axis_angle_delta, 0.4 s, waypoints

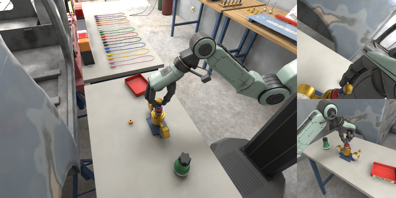R 660 -264 160, 4 -1 -100, 97 -23 4, 15, tips 20 39 148, 31 72 149, 8 73 150, -13 49 71. Camera 879 115 642, -28 -63 -73, -91 41 0

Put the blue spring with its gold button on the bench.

position: 0.0 0.0 0.5; rotation: 0.27 0.77 0.58 0.1; gripper: 0.1; thumb: 0.0 0.9 -0.3; index: -0.1 -0.4 -0.1; middle: -0.1 -0.6 -0.2; ring: 0.0 0.2 -0.3
